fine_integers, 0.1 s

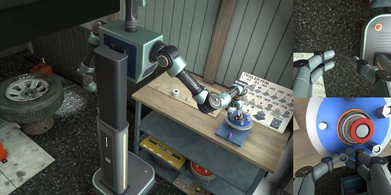R 420 -574 983, -1 -8 -100, -16 -98 8, 10, tips 0 -14 145, 12 13 146, -12 13 146. L 105 330 659, -2 12 -99, -8 -99 -12, 30, tips 0 24 145, 12 -23 147, -12 -23 147. Base. Camera -887 -794 2028, 64 45 -62, 61 -79 6
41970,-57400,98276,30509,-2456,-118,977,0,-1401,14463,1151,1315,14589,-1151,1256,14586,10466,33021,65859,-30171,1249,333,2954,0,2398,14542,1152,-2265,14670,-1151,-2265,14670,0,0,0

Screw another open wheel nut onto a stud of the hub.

42060,-57550,98251,29051,-9777,-431,0,0,-475,14072,1151,613,14325,-1151,558,14322,10443,33016,65863,-30171,1247,320,2970,0,2426,14550,1151,-2298,14679,-1151,-2298,14679,15,-4,2
